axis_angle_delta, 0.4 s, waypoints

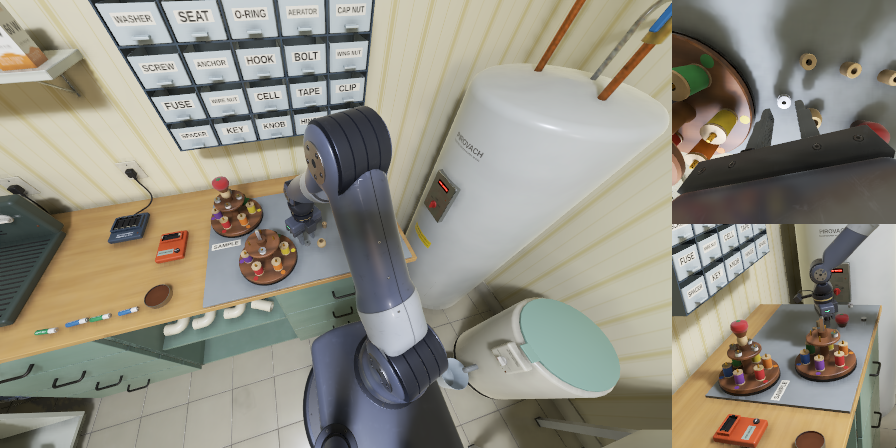R 488 149 52, -1 0 -100, 50 -87 0, 33. Base. Camera 23 145 700, 61 -13 -78, -20 -98 1

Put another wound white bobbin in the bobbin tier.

position: 0.2 0.0 -2.7; rotation: -0.15 -0.93 0.34 0.5
